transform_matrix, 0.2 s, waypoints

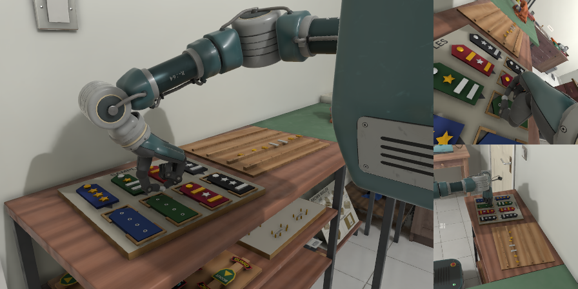R 481 69 884, 0 -1 -100, -7 -100 1, 3, tips 18 33 107, 18 58 108, 7 45 62, -10 42 56, -22 42 50. Base. Camera -37 399 1175, 70 -65 -30, -68 -73 -1
matrix: 0.998 -0.070 -0.004 0.481 -0.070 -0.997 -0.007 0.069 -0.003 0.007 -1.000 0.884; gripper: 0.003; thumb: 0.018 0.033 0.107; index: 0.018 0.058 0.108; middle: 0.007 0.045 0.062; ring: -0.010 0.042 0.056; little: -0.022 0.042 0.050
base: 0.000 0.000 0.000

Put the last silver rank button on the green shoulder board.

matrix: 0.997 -0.071 0.002 0.481 -0.071 -0.997 -0.004 0.084 0.002 0.004 -1.000 0.881; gripper: 0.000; thumb: 0.018 0.037 0.104; index: 0.020 0.051 0.105; ring: -0.010 0.043 0.056; little: -0.021 0.041 0.051
